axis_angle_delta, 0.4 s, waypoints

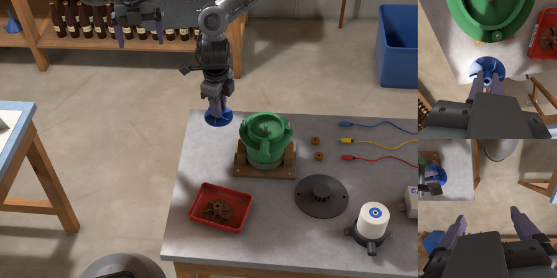R 299 -112 1158, 0 0 -100, 0 -100 0, 94. L 402 77 971, 0 0 -100, 84 -55 0, 18. Base. Camera 1409 34 1973, -67 1 -74, 8 100 -6

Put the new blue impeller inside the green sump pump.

right position: 0.0 0.0 0.0
left position: 3.6 7.8 5.1; rotation: -0.02 0.04 -1.00 5.9; gripper: 0.0
base: 0.0 0.0 0.0
